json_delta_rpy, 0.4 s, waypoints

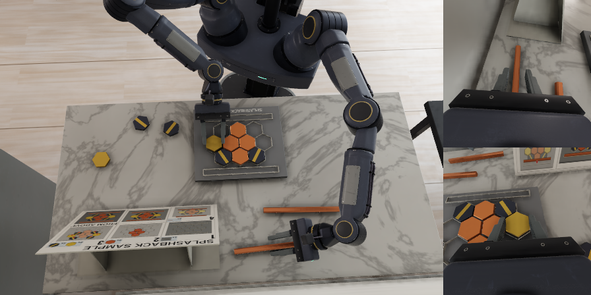R 499 10 48, 71 37 -60, 46 -89 0, 48. L 731 309 54, 40 -67 -62, -86 -52 0, 33. Base. Camera 897 208 1091, -34 -15 -93, -41 91 1

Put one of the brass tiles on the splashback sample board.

{"right": {"position": {"x": 0.3, "y": -0.3, "z": -5.0}, "grip": 0.58}, "left": {"position": {"x": -0.1, "y": 0.0, "z": 0.1}}, "base": {"forward": 0.0, "left": 0.1, "turn_left": 0.0}}
